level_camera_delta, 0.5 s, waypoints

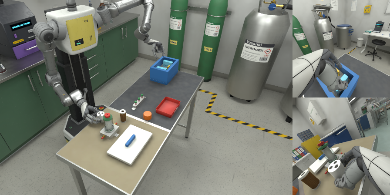R -293 896 974, 89 43 -14, -15 0 -99, 43, tips 13 18 134, 25 77 135, 7 77 135, -10 44 70. L 111 708 1494, 27 85 -46, -86 0 -51, 29, tips 13 -19 134, 16 -82 136, 7 -47 80, -11 -43 71. Base. Camera 937, 0 60 80, 100 0 0

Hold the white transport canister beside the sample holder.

R552456589501473499483t504539489i498480495m499482494r500500495 L501500500500499500501t500501500i500500500m500500500r500500500 B500501500
